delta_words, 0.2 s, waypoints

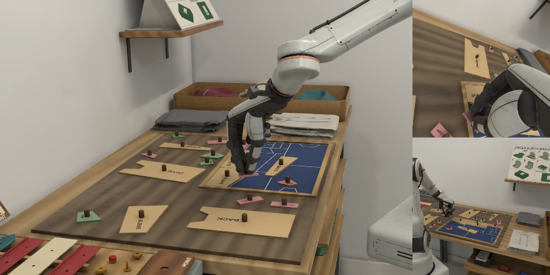R 84 421 1244, -2 100 0, -60 -1 80, 2, tips 21 56 177, 33 78 178, 9 79 178, -14 57 90, -31 56 81. Base. Camera 503, -1 27 96, 100 3 0

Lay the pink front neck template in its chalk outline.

R right 38 down 3 cw 14 tipright 1 close 1t501503499i500498499m500499500r500500500l500500500 B500500500
